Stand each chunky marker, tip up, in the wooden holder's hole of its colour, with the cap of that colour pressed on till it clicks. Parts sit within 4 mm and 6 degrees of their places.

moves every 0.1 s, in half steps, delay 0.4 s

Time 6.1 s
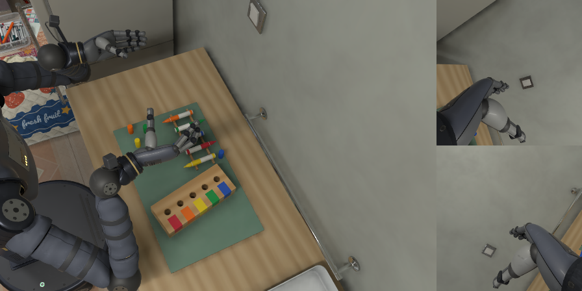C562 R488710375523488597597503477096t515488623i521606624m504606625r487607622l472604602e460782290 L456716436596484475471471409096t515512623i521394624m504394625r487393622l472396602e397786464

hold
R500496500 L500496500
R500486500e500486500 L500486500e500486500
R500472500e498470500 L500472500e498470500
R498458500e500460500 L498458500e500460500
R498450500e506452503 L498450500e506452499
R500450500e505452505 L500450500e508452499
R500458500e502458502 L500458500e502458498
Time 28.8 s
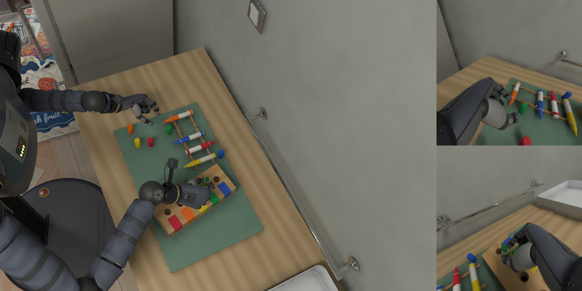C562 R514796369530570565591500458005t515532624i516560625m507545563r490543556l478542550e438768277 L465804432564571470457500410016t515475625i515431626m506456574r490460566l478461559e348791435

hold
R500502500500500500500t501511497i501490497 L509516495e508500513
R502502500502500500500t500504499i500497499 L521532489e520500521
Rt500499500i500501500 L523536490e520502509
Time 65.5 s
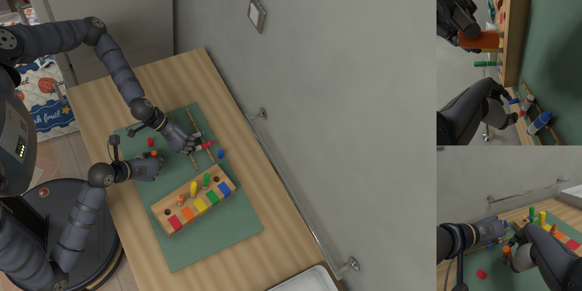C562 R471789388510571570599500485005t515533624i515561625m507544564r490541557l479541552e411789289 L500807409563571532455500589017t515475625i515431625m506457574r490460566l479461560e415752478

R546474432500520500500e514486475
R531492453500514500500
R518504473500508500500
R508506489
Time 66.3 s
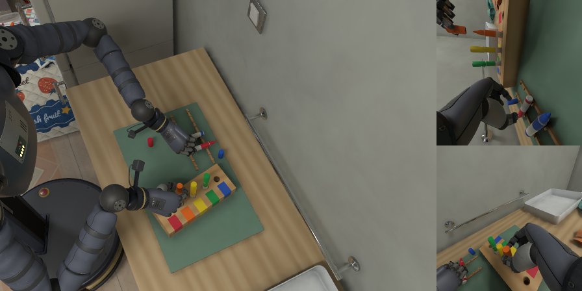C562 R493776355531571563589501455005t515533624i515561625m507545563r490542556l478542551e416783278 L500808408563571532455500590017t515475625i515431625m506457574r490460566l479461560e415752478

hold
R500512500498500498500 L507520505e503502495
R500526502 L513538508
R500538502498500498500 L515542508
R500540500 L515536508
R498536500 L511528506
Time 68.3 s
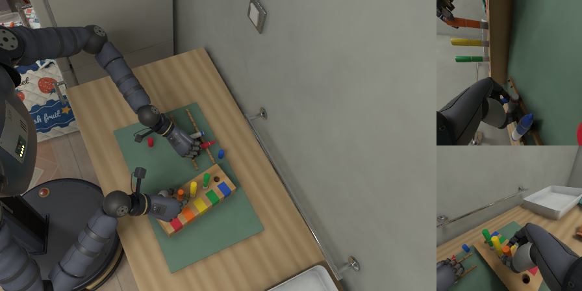C562 R494788355533571562589499454007t515531624i515562625m507545563r490542556l478542551e409785277 L504819411564570531455500590010t515471624i515434625m506457574r490460566l479461560e415756474

R501444504508504527500r500499506l500499503e558488521 Lt500501500i500501500
R511444529513506543500m499500506l501499505e585486554 Lt501495499i501506498r500500499l500500499
R522458553516506552500m499500502r500500503l500499504 L500494500t501490497i502510496m500500497r500500497l500500497
R529466568519506558500m500500502r500500502 L498464498500506498500t502486495i502513495l501500497
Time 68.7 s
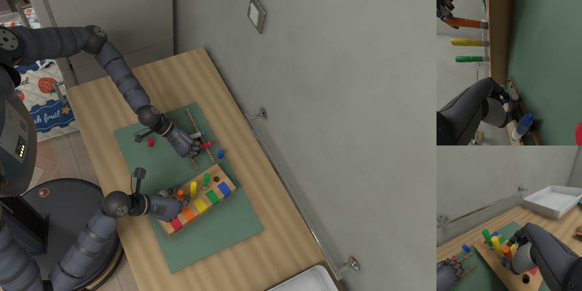C562 R494787354532571563589500454014t515527624i515567625m507545564r490541557l478541552e409785277 L504819411564570531455500590007t515469624i515438626m506457574r490460566l479461560e415757474

R529468570521506557500m500500502r500500502l500499502e589460589 L491428497501516492500i502511496m500500497r500500497
R529470570521506557500r500500502e588442559 L481406495501528482500t501486496i502512496m500500497r500500497l501499498
R529472566519508558500m500500502r500500502l501500501e583432542 L472400490500540476500m500500497l501500498
R524476563518508552500m500500502r500500502e568434534 L470406487501548469500m500500497r500500497l500500498
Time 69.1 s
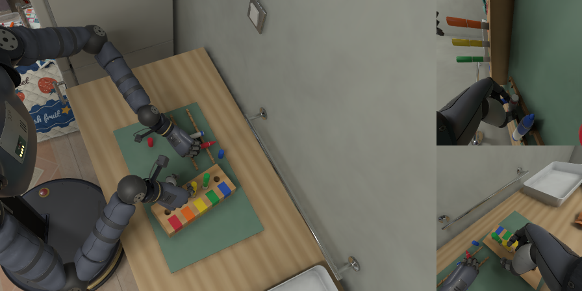C562 R496776362511571570581534452016t515525624i515569625m506544570r490540563l478539558e425782288 L504817410564570531456500590005t515468624i516440625m507457572r490460564l478461558e415756475

R521482557517506544500m500500502e551442528 L470420489501550467500m500500497r500500497l500500498
R511490547511504531500m500500502e533458519 L470434489501552467500
R505498534507502517500e520474509 L472446488501552467500t502487496m500500497r500499498l500499498
R500502516e509490503 L474460490500548472500
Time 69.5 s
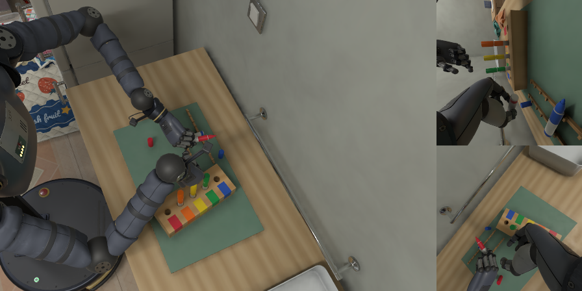C562 R501770377488560579558569456016t515525624i515569625m506544572r490540565l478539559e444770304 L501799409577561517475504597004t515468624i516440625m507456569r490460561l479460555e412746484

R501502504e502498500 L478472491500540476500
R500500500500500500500 L487480494501530480500m500499498r499499499l500499499
L491488495500520488500
L497494496499508494500
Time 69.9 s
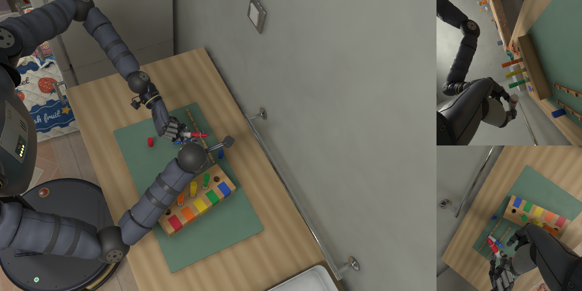C562 R503767388477548585537585462016t515525624i515569625m506543574r490540566l479539559e452761308 L494782404591537481519504598004t515467624i516440625m507456565r490460558l479460553e405738491

L500498498500502498500r500499499l500500499
hold
hold
R493512521500504502500e504494497
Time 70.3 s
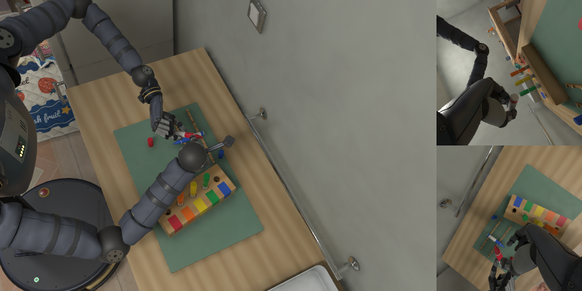C562 R503767388477548585537585462016t515525624i515569625m506543574r490540566l479539559e453760308 L491778403589527463538500592005t515467624i516440625m507456563r490459557l478459552e403736493

R486524541501506504500e508488497
R486524541499504504500e510486498
R490518530e508488499
R496508515e504494499
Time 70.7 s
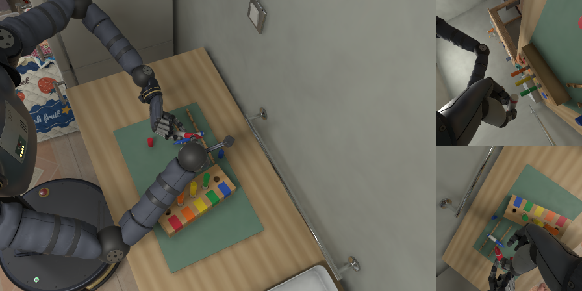C562 R503767389478548585537585462016t515525624i515569625m506543574r490540566l479539559e453760308 L491778402589526462539500592005t515467624i516440625m507455563r490458556l478459551e403736493

Re502498498
hold
R500500500
Rt500503500i500497500
